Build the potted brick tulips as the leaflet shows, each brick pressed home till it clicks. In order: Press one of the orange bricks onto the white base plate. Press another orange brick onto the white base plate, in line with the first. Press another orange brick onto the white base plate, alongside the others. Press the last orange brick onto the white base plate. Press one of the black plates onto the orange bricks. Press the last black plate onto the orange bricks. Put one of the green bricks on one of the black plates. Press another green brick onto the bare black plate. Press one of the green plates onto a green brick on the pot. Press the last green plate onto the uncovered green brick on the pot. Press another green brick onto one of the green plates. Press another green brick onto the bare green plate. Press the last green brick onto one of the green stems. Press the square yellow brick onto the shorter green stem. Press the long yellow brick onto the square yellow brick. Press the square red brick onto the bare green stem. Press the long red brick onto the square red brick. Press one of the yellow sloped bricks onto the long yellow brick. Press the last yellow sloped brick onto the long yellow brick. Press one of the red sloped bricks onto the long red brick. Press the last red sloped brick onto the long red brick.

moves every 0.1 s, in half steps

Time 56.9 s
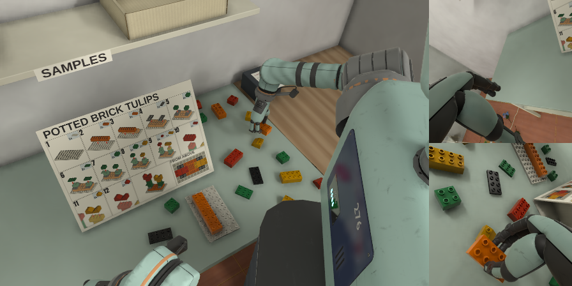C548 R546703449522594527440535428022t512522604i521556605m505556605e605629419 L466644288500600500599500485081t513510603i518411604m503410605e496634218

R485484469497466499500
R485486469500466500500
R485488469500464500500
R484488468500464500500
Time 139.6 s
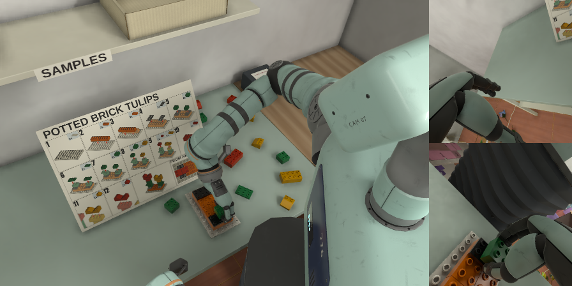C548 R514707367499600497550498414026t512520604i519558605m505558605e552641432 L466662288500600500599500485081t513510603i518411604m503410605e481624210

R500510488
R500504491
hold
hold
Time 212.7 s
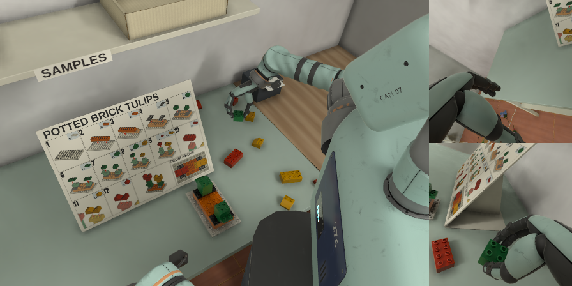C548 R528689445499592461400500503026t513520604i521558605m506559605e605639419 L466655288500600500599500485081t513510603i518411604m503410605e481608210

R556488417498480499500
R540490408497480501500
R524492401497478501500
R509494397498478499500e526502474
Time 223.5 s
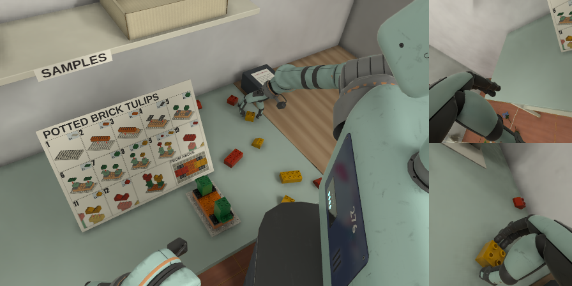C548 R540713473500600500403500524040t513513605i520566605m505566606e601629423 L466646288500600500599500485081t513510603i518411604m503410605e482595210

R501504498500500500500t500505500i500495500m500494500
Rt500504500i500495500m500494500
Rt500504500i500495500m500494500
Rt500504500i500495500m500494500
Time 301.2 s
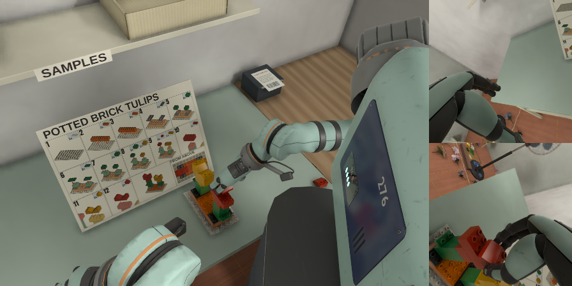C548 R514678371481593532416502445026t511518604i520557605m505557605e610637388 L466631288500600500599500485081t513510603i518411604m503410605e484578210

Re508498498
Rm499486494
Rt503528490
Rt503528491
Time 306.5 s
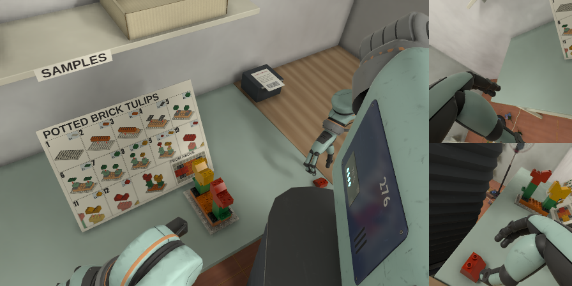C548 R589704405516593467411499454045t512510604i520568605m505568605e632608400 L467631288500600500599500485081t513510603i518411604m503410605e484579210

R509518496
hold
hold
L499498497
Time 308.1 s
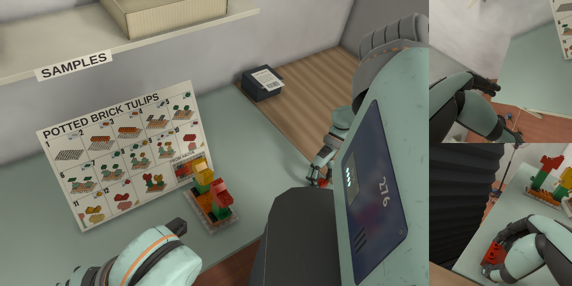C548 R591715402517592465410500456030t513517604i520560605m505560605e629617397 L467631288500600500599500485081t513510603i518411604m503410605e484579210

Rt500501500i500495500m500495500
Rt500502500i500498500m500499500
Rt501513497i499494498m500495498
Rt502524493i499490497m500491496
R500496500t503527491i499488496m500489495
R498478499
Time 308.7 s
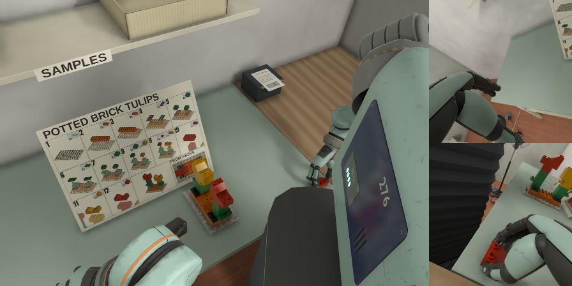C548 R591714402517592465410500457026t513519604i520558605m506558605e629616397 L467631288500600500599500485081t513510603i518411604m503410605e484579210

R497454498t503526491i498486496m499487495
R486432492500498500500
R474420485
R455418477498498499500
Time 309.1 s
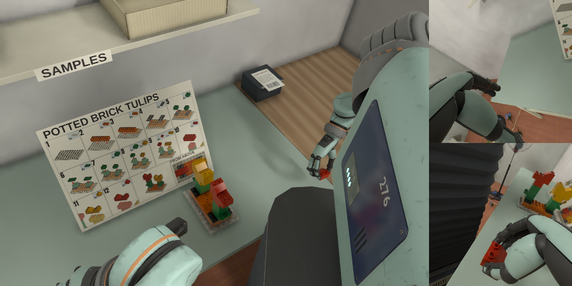C548 R587699400518592466410501455026t513519604i520558605m505558605e635606399 L467631288500600500599500485081t513510603i518411604m503410605e484579210

R440420469498496499500
R428428464e494458536
R420438462497498501500e484470541
R415446459497498501500
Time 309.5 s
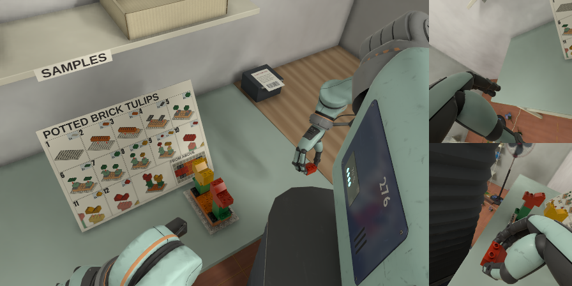C548 R571685392520592466412501453026t513519604i520558605m505558605e634596407 L467631288500600500599500485081t513510603i518411604m503410605e484579210

R413452458497496501500
R410458456
R408464455499498502500
R408468455500498500500
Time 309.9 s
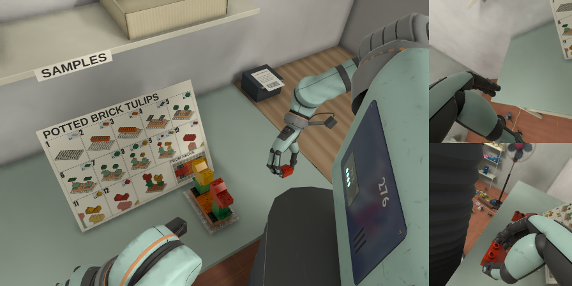C548 R551676383520592466413501451026t513519604i520558605m505558605e623597418 L467631288500600500599500485081t513510603i518411604m503410605e484579210

R406472454498498499500e430538539
R405476453e425552527
R405480453499498502500e420558520
R406486454499496502500e415562512
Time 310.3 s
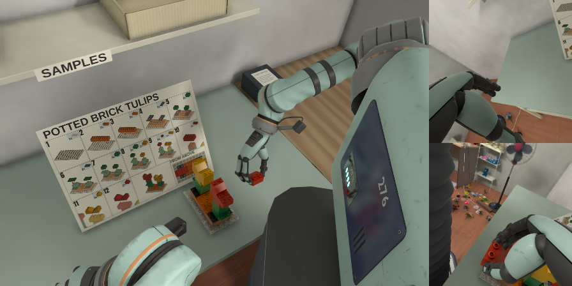C548 R530672373522591465414501449026t513519604i520558605m505558605e606607425 L466631288500600500599500485081t513510603i518411604m503410605e484579210

R410492456e414562502
R425500462500498500500t501526492e425554495
R445510471e442544488
R470508483e469528490
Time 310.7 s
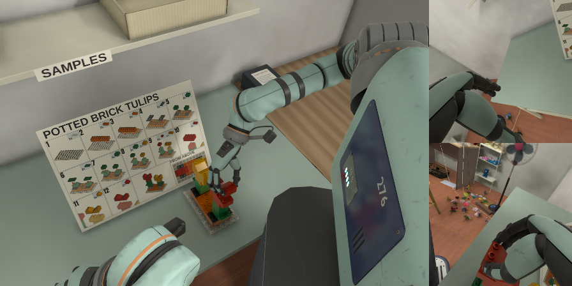C548 R514673365523591466415501448026t512519604i520557605m505558605e589619424 L466631288500600500599500485081t513510603i518411604m503410605e484579210

R492500493
hold
hold
R506514497
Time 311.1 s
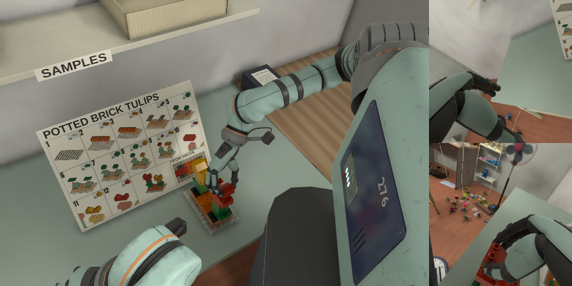C548 R514674365522591466415501448026t512519604i520557605m505558605e588620424 L466631288500600500599500485081t513510603i518411604m503410605e484579210

R507528495498502499500
R505526496
R503518499t503527491m500488496
R503508499
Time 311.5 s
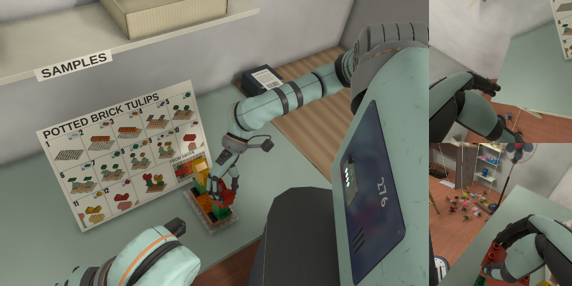C548 R515680365522591465414501449026t512519604i520557605m505558605e589623421 L466631288500600500599500485081t513510603i518411604m503410605e484579210

hold
R499498502
R498498503
R501500503
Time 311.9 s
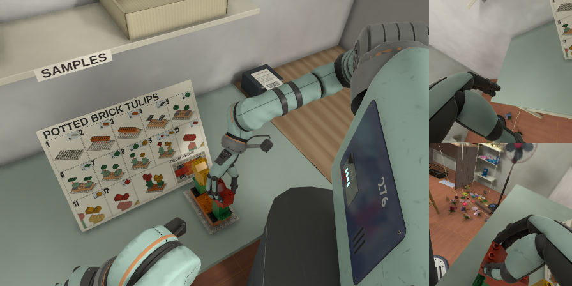C548 R514680365522591465414501449026t512519604i520557605m505558605e589623421 L466631288500600500599500485081t513510603i518411604m503410605e484579210

R502500501
R501500498
hold
hold
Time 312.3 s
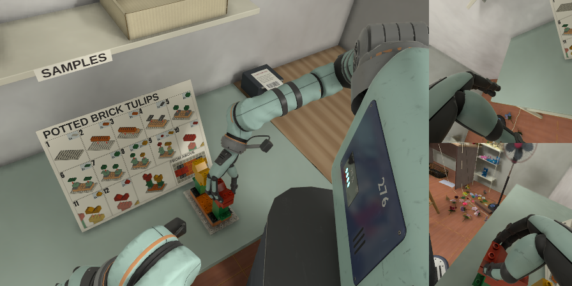C548 R514681365522591465414501449026t512519604i520557605m505558605e589623421 L466631288500600500599500485081t513510603i518411604m503410605e484579210

R503492499t504527491
R503486499500498500500
R502492497
R502502497
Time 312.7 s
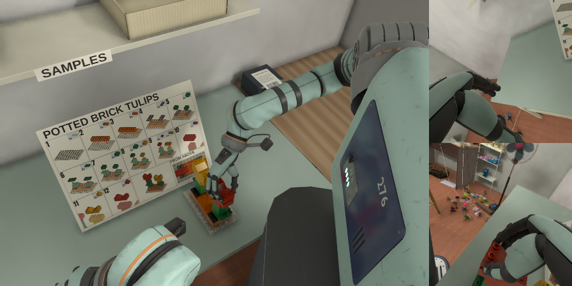C548 R515680365523591465415501448026t512519604i520557605m505558605e589623422 L466631288500600500599500485081t513510603i518411604m503410605e484579210

R501504498
R501502498
hold
hold
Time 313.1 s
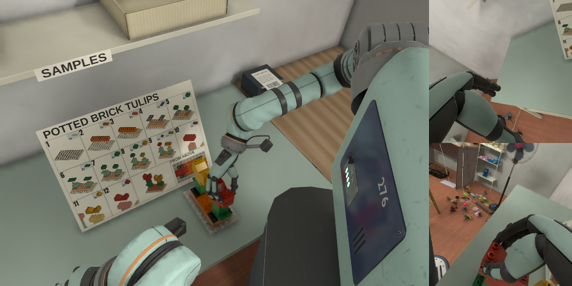C548 R514680365523591465415501448026t513519604i520557605m505558605e588623421 L466631288500600500599500485081t513510603i518411604m503410605e484579210

R502492501502498501500
R502488501502496501500
R503494499
R503502499
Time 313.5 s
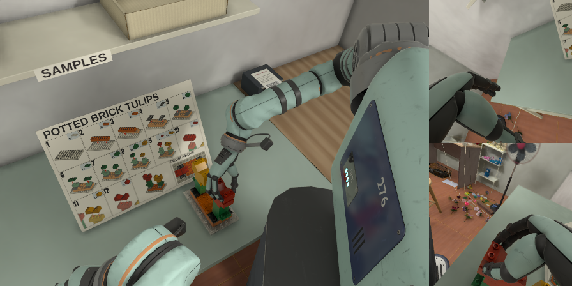C548 R515680365523591466416501446026t513519604i520557605m505558605e588622422 L466631288500600500599500485081t513510603i518411604m503410605e484579210

R503504499
R501502498
R501500498
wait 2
R501504498t504532487i498484495m499485494
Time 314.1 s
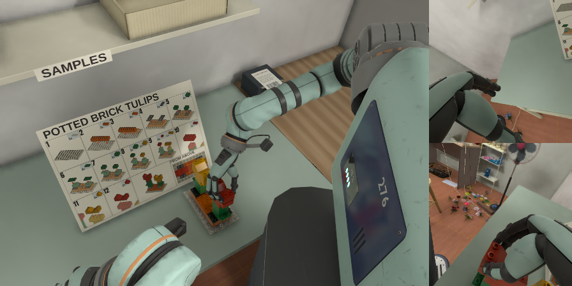C548 R515680365523591466416501446026t513519604i520557605m505558605e588623422 L466631288500600500599500485081t513510603i518411604m503410605e484579210

R501510498t504534486i498483494
R502514501
R502518501
Rm500485494
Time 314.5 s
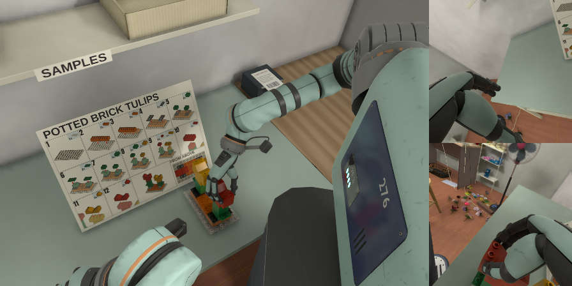C548 R514682365523591466416501446025t514519604i520557605m505557604e588623421 L467631288500600500599500485081t513510603i518411604m503410605e484579210

hold
hold
R503504499t502526491i498487496m499488496
R503496499t500509498i499495499m499496499
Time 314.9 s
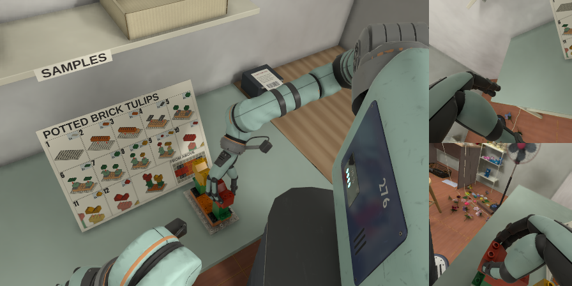C548 R514682365523591466416501446025t514519604i520557605m505557605e588623421 L466631288500600500599500485081t513510603i518411604m503410605e484579210

Rt500499500i500501500m499500500
R503498499t500499500i500501500m500501500
Rt500499500i500502500m500502500
Rt500499500i500502500m500502500
Rt500495500i500506500m500506500
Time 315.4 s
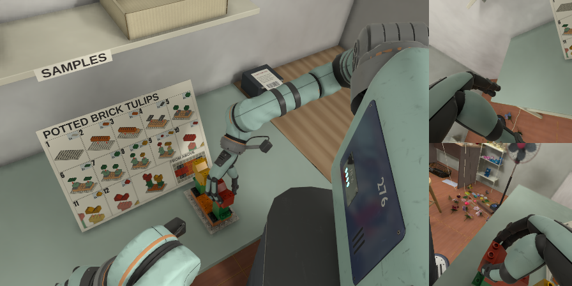C548 R515682365523591466416501446030t514517605i520560605m505560605e588623421 L466631288500600500599500485081t513510603i518411604m503410605e484579210

Rm500506500
Rt499497500i500503500m500504500
R501488498t499500500
R501468498e503490506
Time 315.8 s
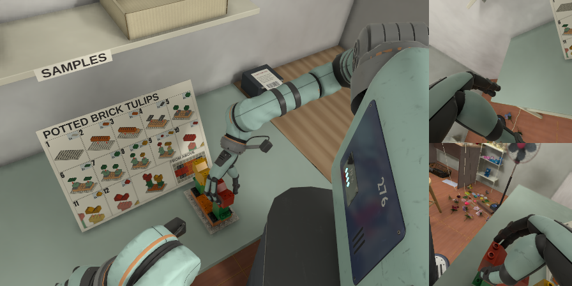C548 R515681365523591466416501446039t513513605i520565605m505565605e588623422 L466631288500600500599500485081t513510603i518411604m503410605e484579210

R509456508501502503500
R533462528506508510500t500501500
R554478546509514517500t500496500i500505500m500504500
R565494559510518519500t500490500i500510500m500510500e606448486
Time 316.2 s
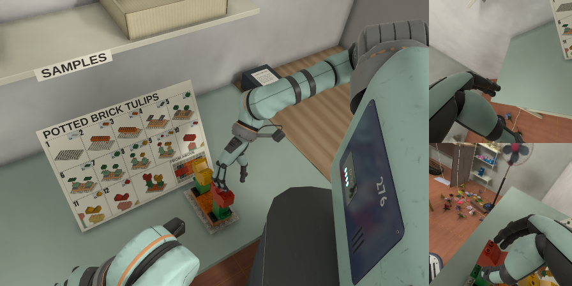C548 R520674372515594468413497452039t513513605i520565605m505566605e599615424 L466631288500600500599500485081t513510603i518411604m503410605e484578210

R571506565512520520500t500485500i500515500m500515500e610450472
R573514566514520519500t500482500i500517500m500517500e601450463
R571520565514518519500t500484498i500514499m500516500e591454457
R570522564516518520500e578462450
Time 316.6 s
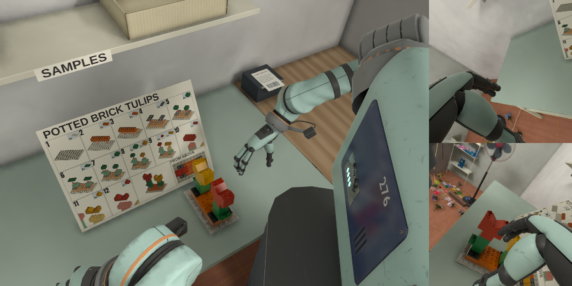C548 R535677386496597476408487464077t513495604i520585605m505584605e621604416 L467631288500600500599500485081t513510603i518411604m503410605e484578210

R568528563517520519500t500495499i500505499e572480437
R564532561516520516500e567508414
R557536553515518515500e555530402
R543538538514514512500
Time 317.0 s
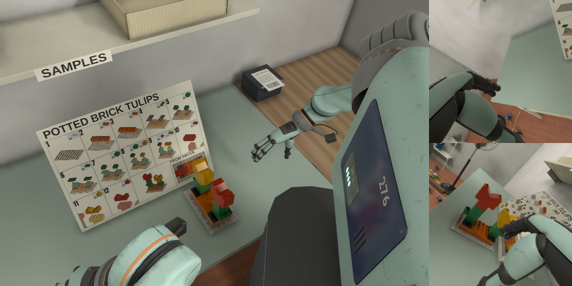C548 R547683399482597487406479474080t512489603i520589604m505589605e635604399 L466631288500600500599500485081t513510603i518411604m503410605e484578210

R527532522511510509500
R511516509
hold
hold
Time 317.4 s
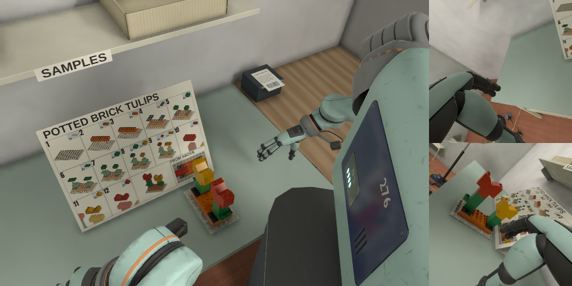C548 R552688403476597494406475478080t513490603i520590604m505589605e637609390 L467631288500600500599500485081t513510603i518411604m503410605e484579210

hold
hold
hold
hold
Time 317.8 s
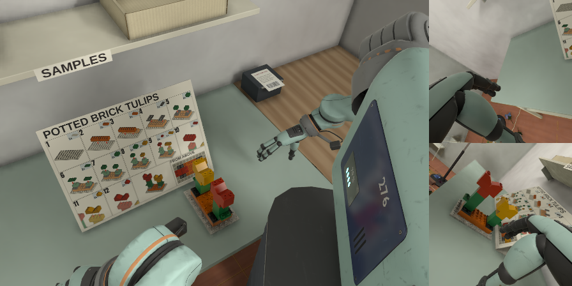C548 R552688403476597494406475478080t513490603i520590604m505589605e637609390 L467631288500600500599500485081t513510603i518411604m503410605e484579210

hold
hold
hold
hold
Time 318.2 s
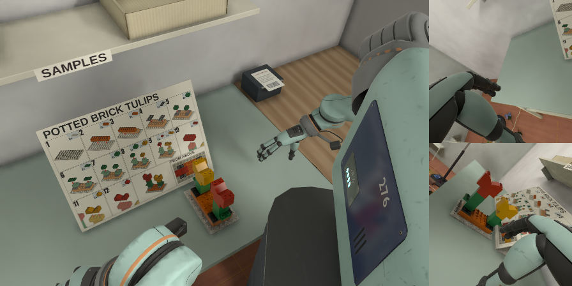C548 R552688403476597494406475478080t513490603i520590604m505589605e637609390 L467631288500600500599500485081t513510603i518411604m503410605e484579210

done
